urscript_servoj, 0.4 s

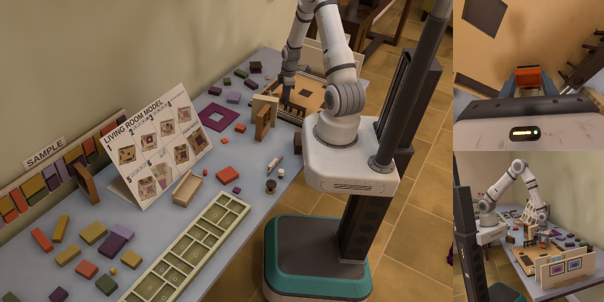R joints 70 43 119 1 19 -78, 216 -422 29, 0 1 -100, -14 99 1, 47. Torso joints 572. Base. Camera 382 1147 1102, 5 -73 -68, -100 -8 1
servoj([1.2175, 0.7477, 2.0752, 0.0087, 0.3245, -1.3694])
rq_move(146)
set_torso([0.572])
set_base([0.000, 0.000, 0.0000])

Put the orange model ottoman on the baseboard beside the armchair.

servoj([1.2122, 0.7694, 2.0740, -0.0269, 0.2983, -1.3212])
rq_move(155)
